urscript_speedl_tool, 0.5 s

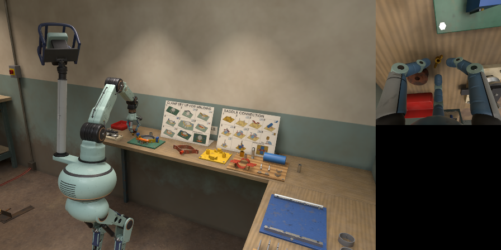R -434 788 2153, -1 100 0, -88 -1 -48, 38, tips 0 -27 147, 23 13 147, -23 13 147. Base. Camera 1685, 1 32 95, 100 -3 0

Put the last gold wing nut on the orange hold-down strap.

speedl(in_tool([0.000, 0.001, 0.051, 0.01, 0.00, 0.00]), a=5)
rq_move(185)
set_thumb([0.000, 0.000, 0.000])
set_index([0.000, 0.000, 0.000])
set_middle([0.000, 0.000, 0.000])
set_base([0.000, 0.000, 0.000])
